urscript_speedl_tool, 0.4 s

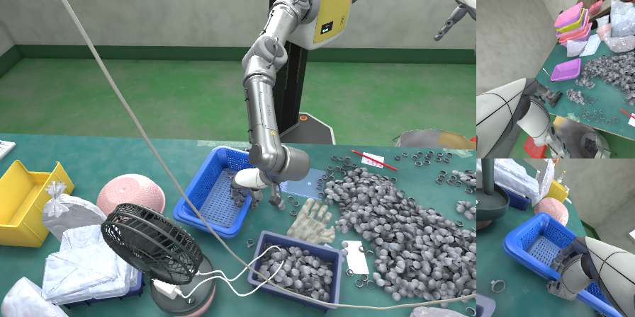R 0 738 506, -1 100 0, -91 -1 40, 19, tips 15 31 134, 25 66 135, 6 67 135, -11 65 131. L 636 438 850, 0 100 0, -65 0 76, 104, tips 9 10 133, 25 -112 135, 6 -113 135, -11 -113 131. Camera 1559, -2 73 68, 100 3 0

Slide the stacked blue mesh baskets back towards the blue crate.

speedl(in_tool([0.000, 0.000, 0.000, 0.00, 0.00, 0.00]), a=5) # right
rq_move(178) # right
set_thumb([-0.005, -0.020, 0.000]) # right
set_index([0.000, 0.028, -0.001]) # right
set_middle([0.001, 0.021, 0.000]) # right
set_ring([0.000, 0.024, 0.000]) # right
speedl(in_tool([0.000, 0.000, 0.000, 0.00, 0.00, 0.00]), a=5) # left
rq_move(0) # left
set_thumb([0.000, 0.000, 0.000]) # left
set_index([0.000, 0.000, 0.000]) # left
set_middle([0.000, 0.000, 0.000]) # left
set_ring([0.000, 0.000, 0.000]) # left
